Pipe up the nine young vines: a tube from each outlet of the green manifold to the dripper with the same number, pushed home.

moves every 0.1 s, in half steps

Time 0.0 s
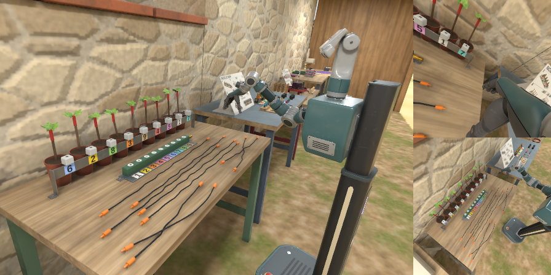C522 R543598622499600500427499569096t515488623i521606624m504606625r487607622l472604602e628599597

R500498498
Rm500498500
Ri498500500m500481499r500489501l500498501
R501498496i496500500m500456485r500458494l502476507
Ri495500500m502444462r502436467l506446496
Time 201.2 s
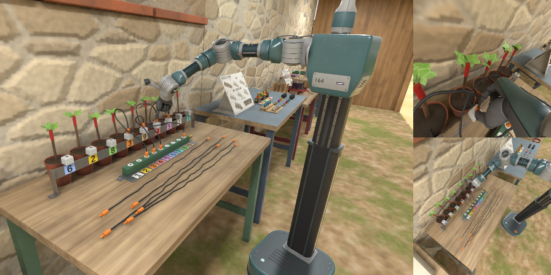C522 R439597567474596499499500600011t514528624i516563625m507546566r490542557l478540552e521513576

R493488497500498443500t501500500m500498508l501499504
R497492496499498465500t501501500m500498506r500499507l501499506
Rm500501503
Rm500500502r500499504l501500504
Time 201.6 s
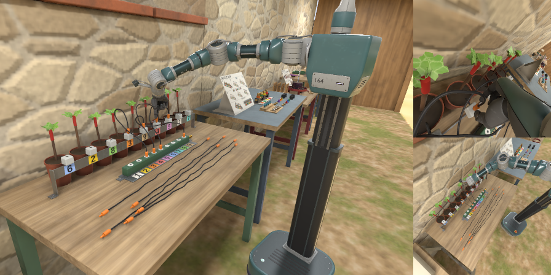C522 R438596566495600499499501600011t515529624i515565625m507544572r490541564l478539558e516515567

R507498503t500501500m500500502
Rr500500501
Rr500500501l500500501
Rt500504500i500496500
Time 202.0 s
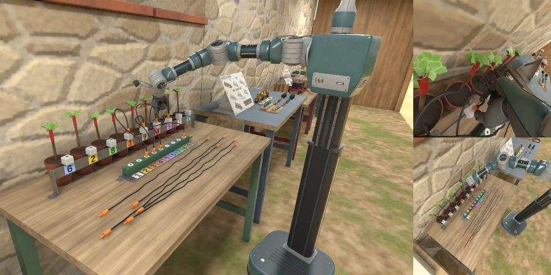C522 R439596567494600499499501600009t515530624i515565625m507543574r490540566l479539560e516515567

R502498500502500500500t500504500
Rt500504500i500496500
Rt500504500i500496500
Rt500504500i501496500
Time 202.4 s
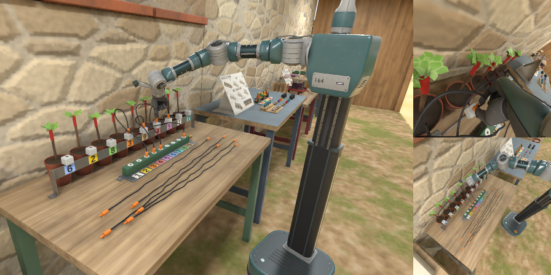C522 R438596567495600500499500600002t515535624i516560625m507544574r490540566l479539560e516515566

Rt500504500i501496500
Rt500504500i501495500
R504500499t500504500i500496500
R504504499t500504500i500496500
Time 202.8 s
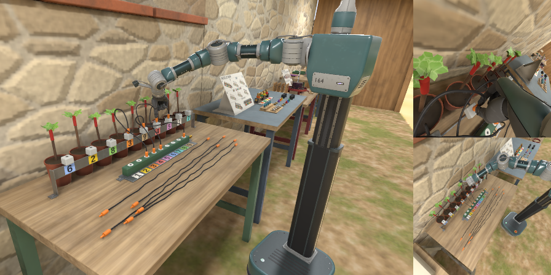C522 R438596567495600500499500600000t515538625i516555626m507544574r490540566l479539560e516515566

R504510499t500505500i501495500
R504514499t500502499i500497499
R504512499500500500500t500508497i501491497m500500499r500500499l500500499
Rt501510497i502488496m500500497r500500497l500500497
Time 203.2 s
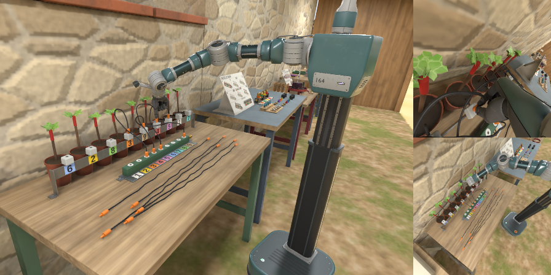C522 R438597567494600500499500600000t515537625i516553626m507544573r490540566l478539559e515516565

hold
Rm500500497r500500497
Ri501491497m500500497r500500497l501501498
Rm500500497l501501498
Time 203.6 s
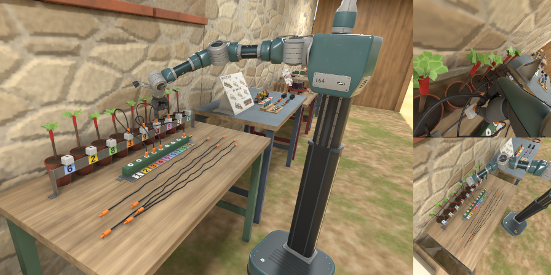C522 R438597567494600500499500600000t515537625i517553626m507544569r490540562l479540556e515516565

Rr500501498
hold
R505512497
R505516497
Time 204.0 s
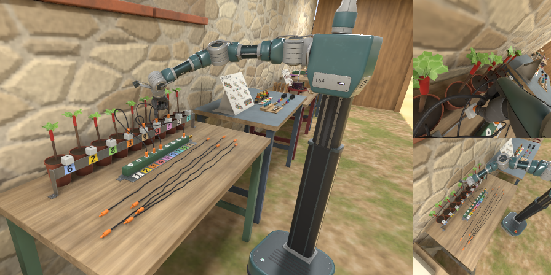C522 R438597567494600500499500600000t515537625i517553626m507544568r490541561l479540555e515516565

R507520496
R508524498
R506528499
R504530499
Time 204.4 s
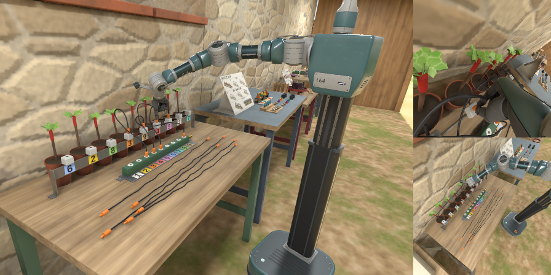C522 R439598567494600500499500600000t515537625i517553626m507544568r490541561l479540555e515516565

hold
R503518495
R504504497
R504492497
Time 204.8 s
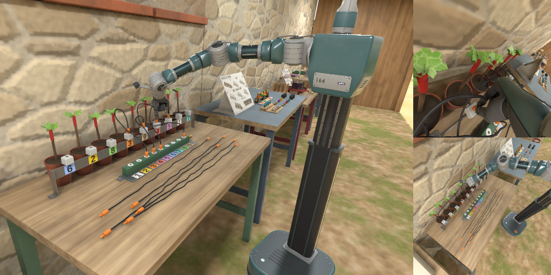C522 R439598567494600500499500600000t515537625i517553626m507544568r490541561l479540555e515516565

R504490499
Rt501513496m500500499r500500499l500500499
hold
Ri501490497
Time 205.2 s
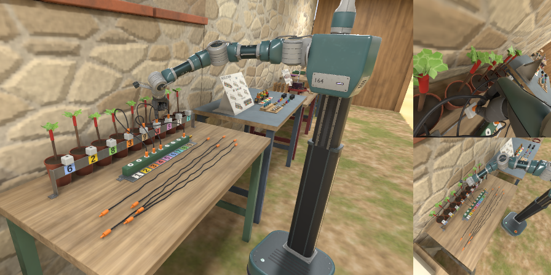C522 R439598567495600500499500600000t515538625i516553626m507544567r490541560l479540554e516516566

Rt501514496i502489496r500501499l500500499
Rm500501499
Rt501509497i501493497m500500501r500500501l500500501
Rt501498499i500502499m500500505r500499504
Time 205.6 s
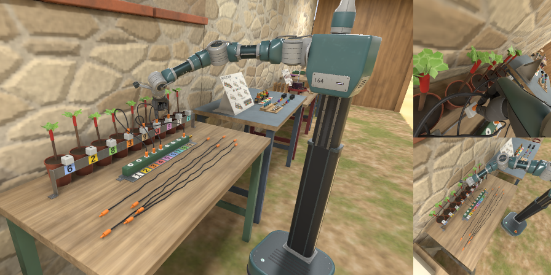C522 R439598566495600500499500600000t514539625i516555626m507544567r490541560l478540554e516515566

R504488501t501491499i499509499m500500506l501497504
R506478501t501489499i499510499m499500506r499500504l501498504
R516468499500496498500t501490500m500500502r500500502
R531462500501492494500t500496500m500500502r500500502
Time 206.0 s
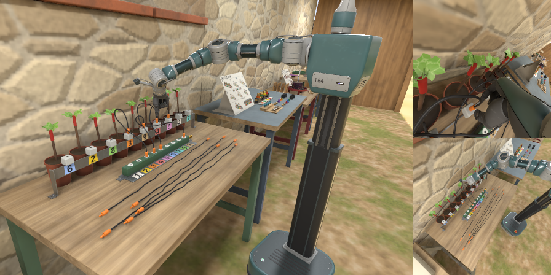C522 R440594567495600500498500600009t515529624i515564625m506544573r490541564l479538558e517514569

R557464500501484485500i500501500r500500502l500501501
R584470501502476479500
R611480501504468473500
R627488500508464470500l500500501
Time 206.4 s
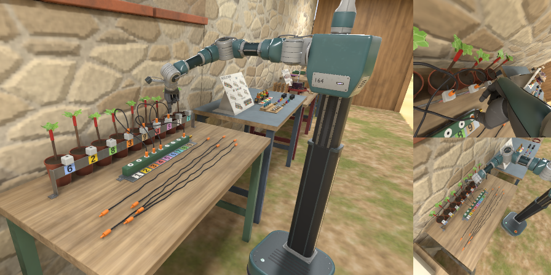C522 R459588567511599503478499598011t515529624i515565625m507544574r490541566l479539559e525511582

R635494498511462467500
R635498498513460467500r500499500
R628506504515460466500e541500540
R617518514519458465500e535500530
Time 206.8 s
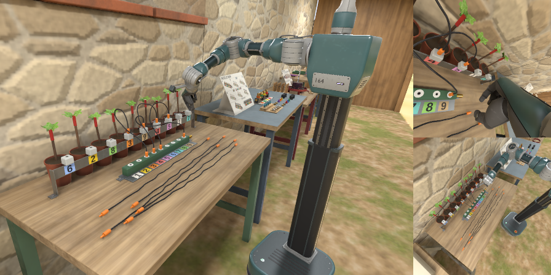C522 R486588568530594520451497587010t515529624i515565625m507544574r490540566l479539560e535510594

R596540531523456465500e520500516
R577558547526454466500e507498505
R560578561530452467500e492502491
R547588570533452471500
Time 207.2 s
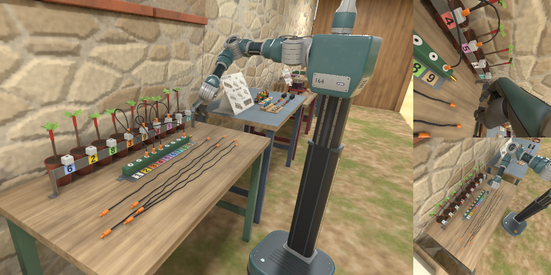C522 R501601580539578549424496565010t515529624i515565625m507544574r490540566l479539560e537510595

R539586568532454475500
R533574559528460480500
R525554542522472487500
R517534525515482493500
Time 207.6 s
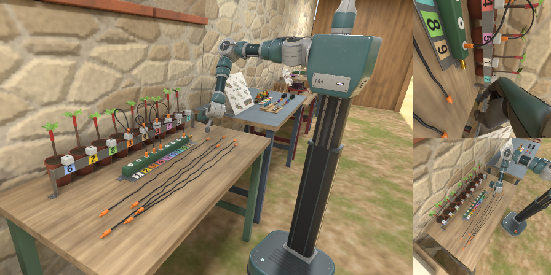C522 R507614592533562572410497544010t515529624i515565625m507544574r490540566l479539560e530513589

R511516512508490498500
hold
hold
hold
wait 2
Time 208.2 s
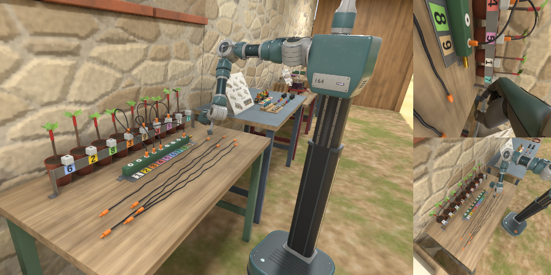C522 R507616593531560574409496541010t515529624i515565625m507544574r490540566l479539560e529514587

R502500498
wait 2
R502498500
hold
R502502500
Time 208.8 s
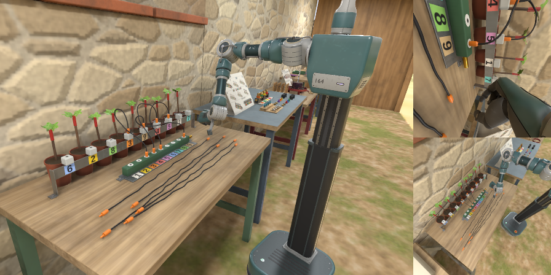C522 R507616593531560574409496541010t515529624i515565625m507544574r490540566l479539560e529514587

R502516498500502500500
R502536498
R502560498500504500500
R502578498500504500500e471554447
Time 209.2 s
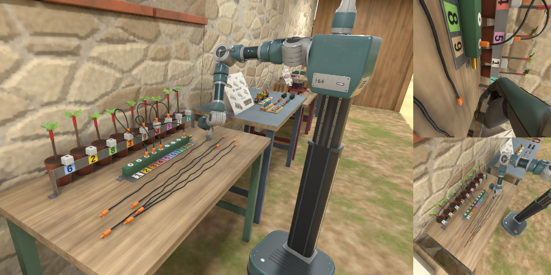C522 R507625593532560573410496543010t515529624i515565625m507544574r490540566l479539560e525519581

R501576496498504500500e477556450
R504562499
R502540500
R502522500
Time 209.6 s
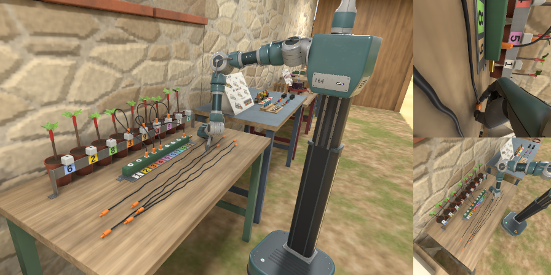C522 R507637592533560572410497544010t515529624i515565625m507544574r490540566l479539560e521528573

R502508500
hold
Rt502503500i500498500
Rt502507499i501493499m500500498r500501498l500500498
Rt503512497i502489497m500500497r500500497l501500497
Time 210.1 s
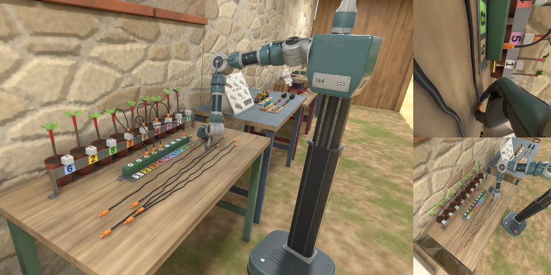C522 R507637592533561572410497544009t513530624i515564625m507544574r490540566l479539560e521529572

Rt503517495i503483495m500500497
R504502499t503514495i503484494m500500497r500500497l501501497
Rt502511496m500500497r500500497
Rm500500497l500500498
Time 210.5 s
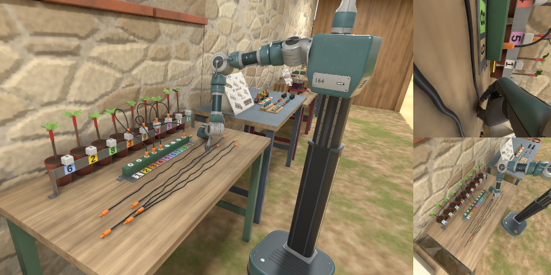C522 R507637592533560572410496544000t515538622i516560624m507544570r490540562l479540556e521529572

R504494497m500500497r500500497l500500498
R504484497m500500497l500500498
R502470498498502500500t501509498i501489497m500500497r500501497l500501498
R499458494495504503500t500504500i500494499m500500497r500501497l500501498
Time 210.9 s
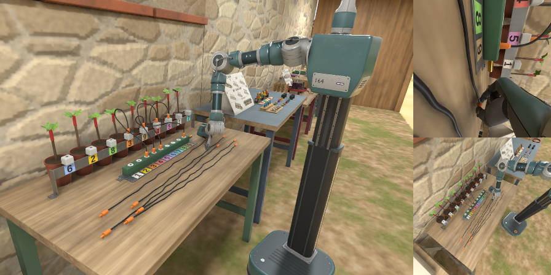C522 R507635592533561572410497544000t515537623i516559624m507544566r490540559l479540553e522527574

R493448485487510507500t500502500i500496500m500500497l500501498
R487444476478516513500t501503499i501496499r500501499
R481448467468522521500t501507498i501494498m500501498l500501499
R475452458461526527500r499502499
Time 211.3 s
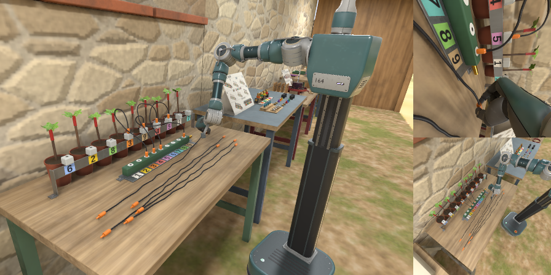C522 R504625587534574558416496554001t515535624i516559625m507544563r490541557l478541551e527517584

R472456453457530529500
R471458451458532533500
R473458450459534537500
R473460450461534539500
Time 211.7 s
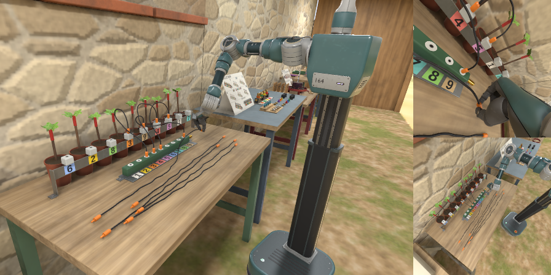C522 R497616576523594526431498572001t515536623i516559625m507545563r490543556l478542551e534509593

R471464449463534540500
R469472447466534542500
R462484447470536543500
R454494446475538546500
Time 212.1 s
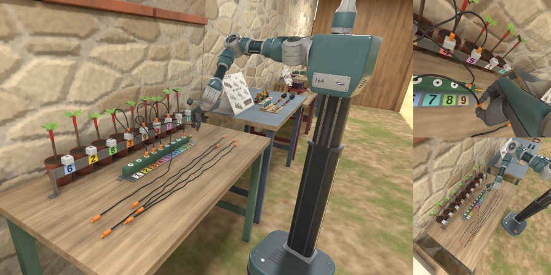C522 R491611566501600501449500586001t515536623i516559625m507545563r490543556l478542551e537508595

R445508444481542547500
R441516443485544546500
R439522441487544546500
R441522441491542547500e440542417
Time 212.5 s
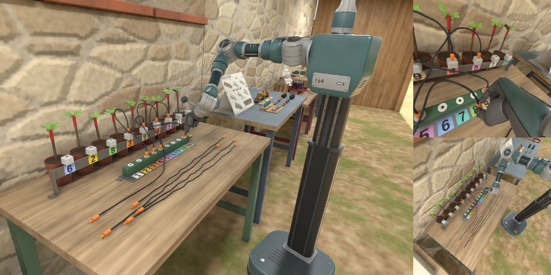C522 R476613552463593493480500598001t515536623i516559625m507545563r490543556l478542551e527514584

R448520446494538542500e445542411
R453516453498532537500
R469512470499524527500
R482506481502516518500
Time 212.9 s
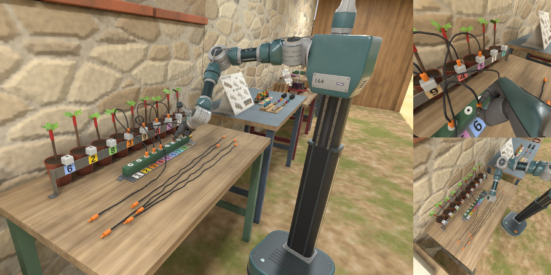C522 R465617542440580502503500600001t515536623i516559625m507545563r490543556l478542551e517522568

R492502491
hold
hold
R504498501498500500500
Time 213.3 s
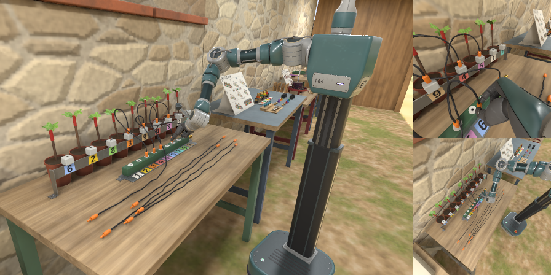C522 R463617541437578504507500600001t515536623i516559625m507545563r490543556l478542551e516524565

hold
hold
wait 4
R502496502
hold
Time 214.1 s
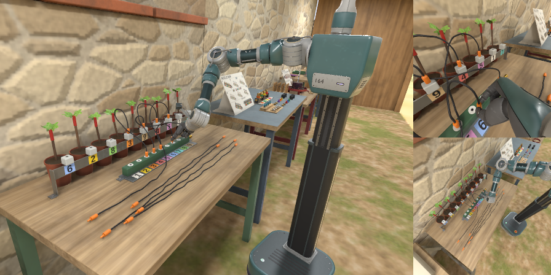C522 R463617542437578504507501600001t515536623i516559625m507545563r490543556l478542551e517524566

hold
hold
R486506501502502498500
R467512501
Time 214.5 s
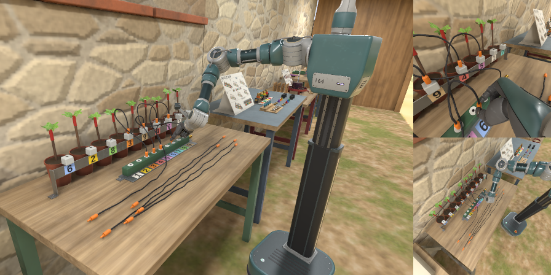C522 R461618542438578505508500600001t515536623i516559625m507545563r490543556l478542551e516524565

R467512501500500498500
R480508500
R492506502500500498500
R500506500
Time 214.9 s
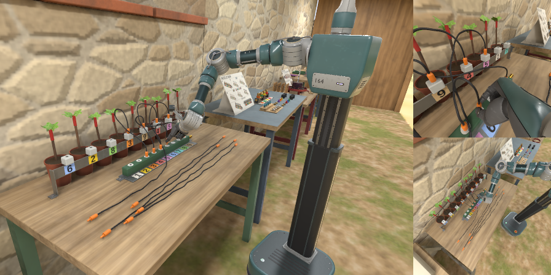C522 R457620542439579505508500600001t515536623i516559625m507545563r490543556l478542551e515525562

R502506500
R502506500
R504506501
R504506501
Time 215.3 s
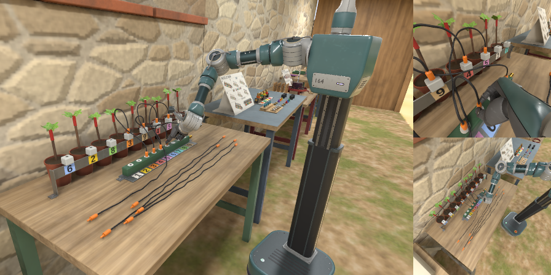C522 R457622542439579505508500600001t515536623i516559625m507545563r490543556l478542551e515526561

hold
Rt499508498i501493498
Rt499509497i501491498
Rt500511497i502490497
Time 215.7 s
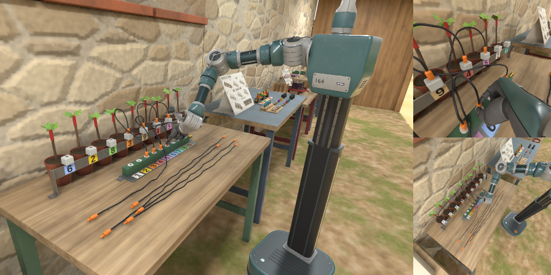C522 R457622542439579505508500600001t514536623i516559625m507545563r490543556l478542551e515526561

Rt500512496i502487496
Rt501517494i503483494
Rt502525489i504475488
R504502497t503526488i505474487
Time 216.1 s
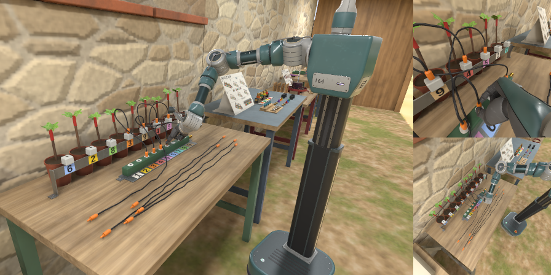C522 R457622542439579505508500600000t514537623i517558625m507545563r490543556l478542551e515526561

R504504497t503527488i504473487
R506508499
R506510499
R506512501
